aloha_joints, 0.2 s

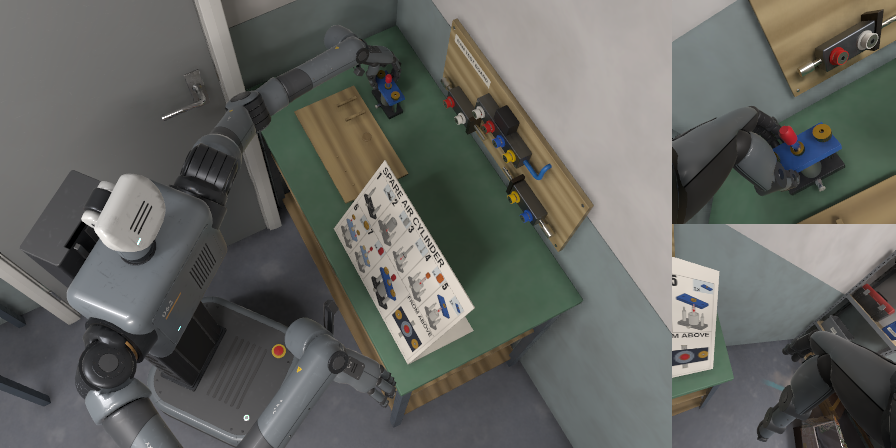R joints 72 47 -59 112 -130 89 -105, 505 3 295, 0 0 -100, 100 0 0, 96, tips 17 -13 122, 29 106 124, 6 107 125, -18 107 121. L joints -20 52 44 54 69 -49 -13, 206 848 84, 16 -10 -98, -62 -79 -2, 42, tips 16 -18 124, 26 -77 125, 6 -77 125, -14 -43 56. Torso joints 730. Camera 621 -265 1745, -20 35 -91, 91 41 -4
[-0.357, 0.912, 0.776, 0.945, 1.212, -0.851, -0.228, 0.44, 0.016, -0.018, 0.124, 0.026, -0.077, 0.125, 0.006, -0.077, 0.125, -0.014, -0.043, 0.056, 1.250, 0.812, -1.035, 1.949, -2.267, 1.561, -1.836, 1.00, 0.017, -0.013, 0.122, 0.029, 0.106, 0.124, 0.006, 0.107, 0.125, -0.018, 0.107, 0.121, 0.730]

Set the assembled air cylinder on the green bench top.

[-0.354, 0.912, 0.775, 0.938, 1.214, -0.851, -0.234, 0.24, 0.017, -0.025, 0.123, 0.026, -0.073, 0.124, 0.006, -0.073, 0.124, -0.013, -0.042, 0.057, 1.249, 0.813, -1.035, 1.950, -2.267, 1.561, -1.836, 1.00, 0.017, -0.013, 0.122, 0.029, 0.106, 0.124, 0.006, 0.107, 0.125, -0.018, 0.107, 0.121, 0.730]
